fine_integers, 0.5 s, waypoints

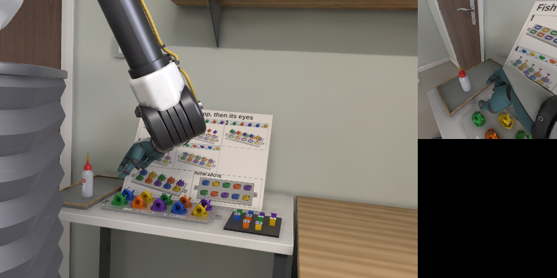R 452 -257 88, 3 61 -79, 99 8 9, 29, tips 15 16 124, 15 77 125, 6 44 74, -10 40 66, -22 39 59. Base. Camera -623 -263 336, 97 -21 -13, -21 -98 6
45226,-25701,8806,-17600,-19710,-6937,2893,1452,1644,12444,1500,7683,12546,606,4392,7380,-986,4032,6575,-2173,3946,5931,0,0,0

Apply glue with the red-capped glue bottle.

47137,-19294,9477,-18668,-14499,-9845,2894,1461,1637,12445,1496,7685,12543,602,4390,7387,-989,4040,6498,-2138,3952,5881,2,7,1
